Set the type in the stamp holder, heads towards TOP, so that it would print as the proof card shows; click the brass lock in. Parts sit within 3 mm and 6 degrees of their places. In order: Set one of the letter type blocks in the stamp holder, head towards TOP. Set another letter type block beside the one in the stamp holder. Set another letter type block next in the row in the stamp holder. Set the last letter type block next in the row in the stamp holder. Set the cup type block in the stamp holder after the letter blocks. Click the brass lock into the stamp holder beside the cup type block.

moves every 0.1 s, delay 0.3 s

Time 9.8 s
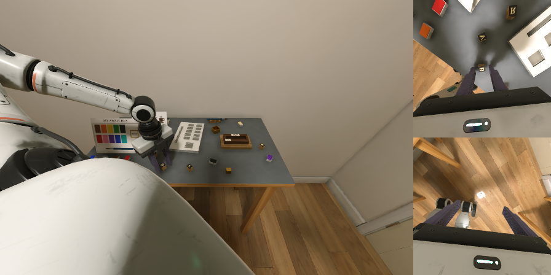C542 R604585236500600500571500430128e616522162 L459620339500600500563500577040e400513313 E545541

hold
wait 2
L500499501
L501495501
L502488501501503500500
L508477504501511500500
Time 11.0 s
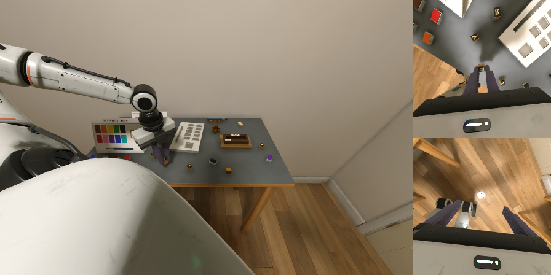C542 R604585236500600500571500430128e616522162 L463610341500600500575500566019e400513313 E545541

L526497513500521500500e528578529
L527498514500521500500
L538498518501529500500
L549500521501537500500e562537525
L556501524501541500500e560508524
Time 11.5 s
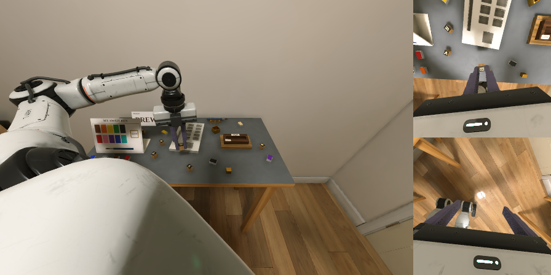C542 R604585235500600500571500430128e616522161 L482600349500600499599500513019e414553332 E545541

L558500526501543500500e554489521
L559500527501544499500e551480517
L559501528501543498500e549474513
L558501528502543498500e552478508
L557501528502543498500
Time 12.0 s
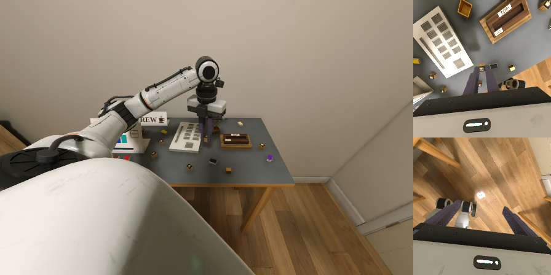C542 R604585236500600500571500430128e616522162 L510599362499600498582500443019e446558345 E545541

L551505525501539499500
L543511521501533499500
L531515514502523499500
L518517508502513499500
L508516505501506499500
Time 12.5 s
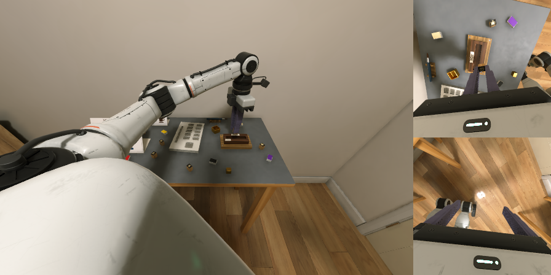C542 R604584236500600500571500430128e616522162 L539600376499600498518499402019e476549345 E545541

L503511502
L502505500
hold
hold
hold
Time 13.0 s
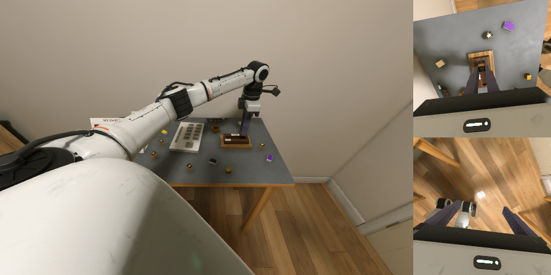C542 R604584235500600500571500430128e616522161 L546607379500600500500500400019e482551343 E545541

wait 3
L500501500
L500503500
L501505500
L502506500
L501506500
L500505500
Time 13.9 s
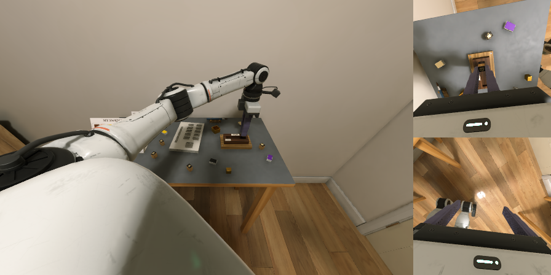C542 R604584235500600500571500430128e616522162 L547608379500600500500500400019e482551343 E545541

L500505500
L501505500
L502505500
L502505500
L502504500
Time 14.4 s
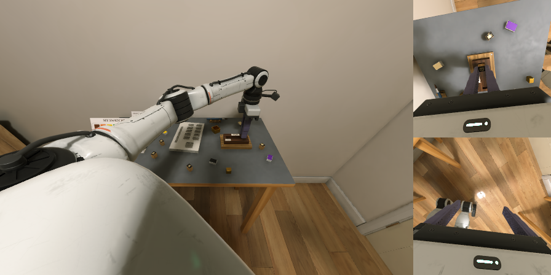C542 R604584235500600500571500430128e616522162 L547611379500600500500500400019e482553343 E545541

hold
hold
L500501500500500499521
hold
hold
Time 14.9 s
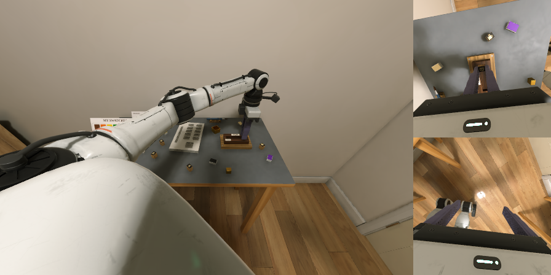C542 R604584236500600500571500430128e616522162 L548613379500600500500500400019e483553343 E545541

hold
hold
hold
L500498500
L499494500
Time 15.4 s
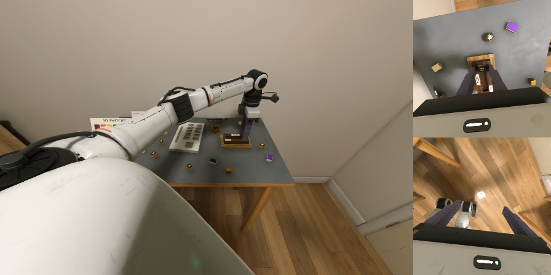C542 R604584235500600500571500430128e616522162 L548613379500600500500500400040e482554343 E545541

L496490500500498501500
L485486500500496501500
L471484501500493501500
L456489501499490501500
L445495500499487501500e446500508
L439498499499486501500
